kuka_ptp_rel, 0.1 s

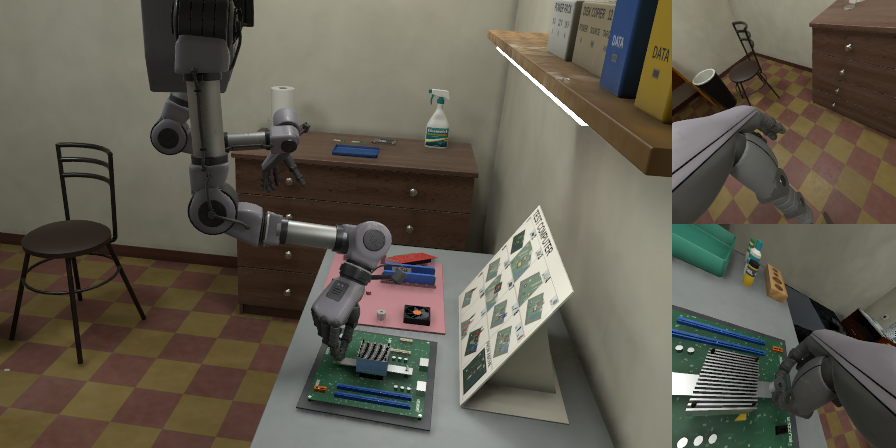R joints -4 5 85 -22 -107 133, 288 -398 53, 0 0 -100, -71 -71 0, 6, tips 14 32 124, 22 61 125, 5 45 62, -12 43 55, -28 40 51. L joints -29 -2 123 -27 -100 139, 219 359 139, 39 3 -92, 69 -67 27, 96, tips 15 12 123, 26 -105 124, 5 -106 125, -16 -106 122, -40 -102 103. Torso joints 618. Base. Camera 143 -1356 713, 12 92 -38, 99 -11 4

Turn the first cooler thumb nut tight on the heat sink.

R: GRIP(7.7)
R: SET_index({index_x 0.0, index_y 1.4, index_z -0.7})
